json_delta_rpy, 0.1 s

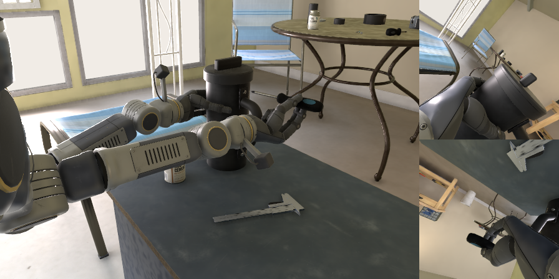R 703 -65 227, 81 -15 57, 59 8 -80, 16, tips 16 29 124, 23 60 125, 8 60 124, -10 43 56, -22 42 51. L 697 158 179, 81 -57 -14, -57 -82 1, 96, tips 15 14 122, 21 -109 122, 4 -109 124, -12 -108 122, -28 -102 104. Camera 95 -446 467, 61 67 -42, 74 -68 0

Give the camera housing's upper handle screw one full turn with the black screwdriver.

{"right": {"position": {"x": 0.1, "y": 0.4, "z": -0.1}, "grip": 0.00, "thumb": {"thumb_x": 1.4, "thumb_y": 0.1, "thumb_z": -1.0}, "index": {"index_x": 0.2, "index_y": 1.2, "index_z": 0.3}}, "left": {"grip": 0.98, "thumb": {"thumb_x": 0.0, "thumb_y": 1.4, "thumb_z": -0.5}, "index": {"index_x": 0.0, "index_y": -1.1, "index_z": -0.1}}}
